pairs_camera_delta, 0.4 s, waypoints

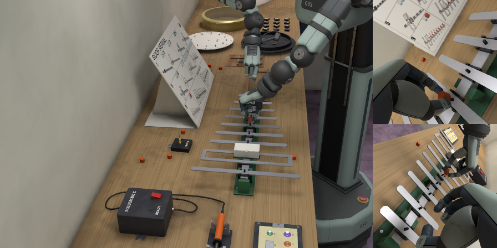R 238 -156 1648, 5 86 51, -19 51 -84, 14, tips 14 21 90, 14 58 92, 5 37 62, -8 34 55. L 203 -22 1494, 5 86 51, 90 18 -39, 3, tips 13 -28 104, 13 -50 105, 6 -38 53, -8 -36 47. Base. Camera 1638, -5 -86 -51

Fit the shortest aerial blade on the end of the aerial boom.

R: position x=+0 y=+0 z=+0 grip=-1 thumb thumb_x=+0 thumb_y=+0 thumb_z=+0 index index_x=+0 index_y=-1 index_z=+0 middle middle_x=+0 middle_y=+0 middle_z=+0 ring ring_x=+0 ring_y=+0 ring_z=-1 | L: position x=+0 y=+7 z=+4 rotation rx=-0.6 ry=-0.1 rz=+0.2 grip=-3 thumb thumb_x=+1 thumb_y=-9 thumb_z=-3 index index_x=+1 index_y=+9 index_z=-3 middle middle_x=+0 middle_y=+1 middle_z=+1 ring ring_x=+0 ring_y=+0 ring_z=+0 | base forward=+0 left=+0 turn_left=+0.0
